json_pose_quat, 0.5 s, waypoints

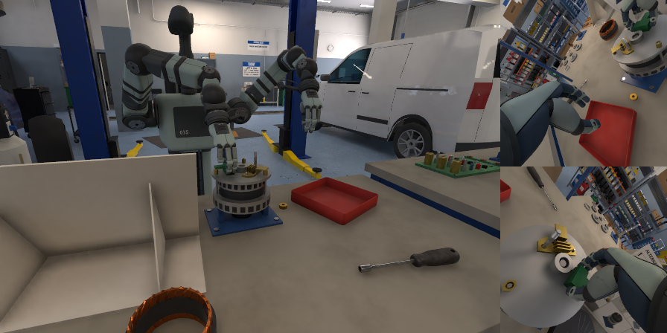R 564 42 163, 0 1 -100, 100 1 0, 36, tips 13 14 105, 20 63 106, 5 63 105, -8 34 56. L 500 312 242, 1 -1 -100, -97 25 -1, 35, tips 12 -16 105, 20 -63 105, 5 -63 105, -8 -34 56. Base. Camera 1184 -106 384, -89 30 -33, 32 95 1
{"right": {"position": [0.564, 0.042, 0.163], "rotation": [0.002, -0.703, -0.711, -0.002], "gripper": 0.036, "thumb": [0.013, 0.014, 0.105], "index": [0.020, 0.063, 0.106], "middle": [0.005, 0.063, 0.105], "ring": [-0.008, 0.034, 0.056]}, "left": {"position": [0.500, 0.312, 0.242], "rotation": [0.001, 0.611, -0.791, 0.007], "gripper": 0.035, "thumb": [0.012, -0.016, 0.105], "index": [0.020, -0.063, 0.105], "middle": [0.005, -0.063, 0.105], "ring": [-0.008, -0.034, 0.056]}, "base": [0.000, 0.000, 0.000]}

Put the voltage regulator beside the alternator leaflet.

{"right": {"position": [0.564, 0.043, 0.164], "gripper": 0.019, "thumb": [0.017, 0.055, 0.088], "index": [0.018, 0.040, 0.098], "middle": [0.004, 0.040, 0.097], "ring": [-0.008, 0.034, 0.049]}, "left": {"position": [0.499, 0.312, 0.243], "gripper": 0.034, "middle": [0.005, -0.062, 0.106]}}
